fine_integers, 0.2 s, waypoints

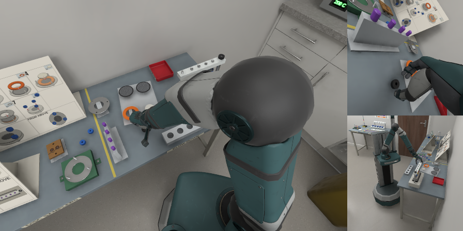R 303 407 824, 18 -6 -98, 30 95 0, 45, tips 15 17 124, 24 76 125, 7 77 125. Base. Camera 7 190 1462, 51 13 -85, 25 -97 0
30337,40715,82399,4471,29214,-446,4453,1524,1706,12401,2416,7643,12538,674,7675,12531,0,0,0

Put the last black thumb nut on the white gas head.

30339,40730,80785,4482,29206,-461,4469,1537,1681,12402,2413,7648,12535,671,7680,12527,1,0,-3
